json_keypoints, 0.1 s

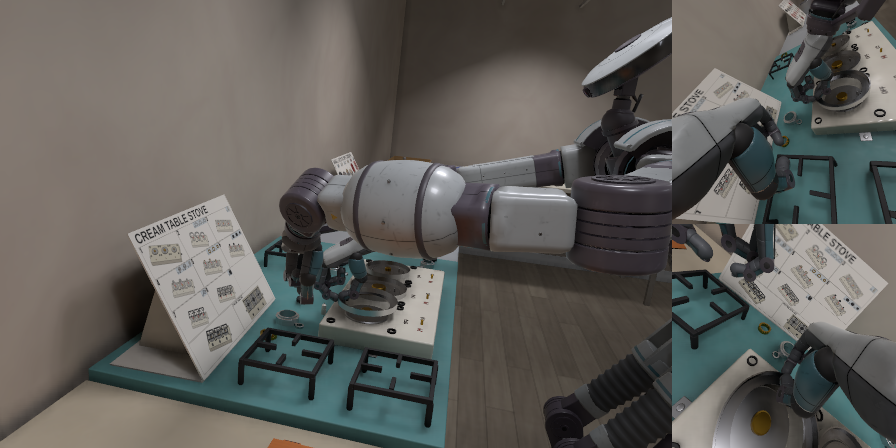R 716 245 70, -2 -2 -100, 99 17 -2, 0, tips 24 48 133, 28 66 135, 9 56 79. L 749 438 141, 0 -1 -100, -50 87 -1, 11, tips 24 -36 133, 26 -81 135, 9 -54 93. Base. Camera 480 1356 532, 22 -95 -24, -97 -24 8
{"right": {"points": [718.4, 247.3, 189.7, 706.5, 243.7, 70.0, 726.2, 247.1, 69.6], "thumb": [24.0, 48.3, 132.8], "index": [27.6, 66.1, 135.4], "middle": [8.7, 56.1, 78.5]}, "left": {"points": [749.2, 438.8, 261.1, 741.5, 451.5, 141.0, 756.9, 424.6, 141.2], "thumb": [23.8, -36.1, 132.9], "index": [26.2, -80.7, 135.4], "middle": [8.7, -54.4, 92.5]}, "base": [0.0, 0.0, 0.000]}

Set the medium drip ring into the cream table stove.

{"right": {"points": [716.1, 250.6, 183.5, 704.2, 247.3, 63.7, 723.9, 250.7, 63.3], "thumb": [25.3, 57.2, 128.4], "index": [29.3, 56.6, 129.4], "middle": [8.7, 55.6, 78.9]}, "left": {"points": [749.3, 438.2, 261.6, 741.6, 451.2, 141.5, 757.1, 424.3, 141.6], "thumb": [23.8, -35.6, 133.0], "index": [26.3, -80.2, 135.4], "middle": [8.8, -54.5, 92.4]}, "base": [0.0, 0.1, 0.000]}
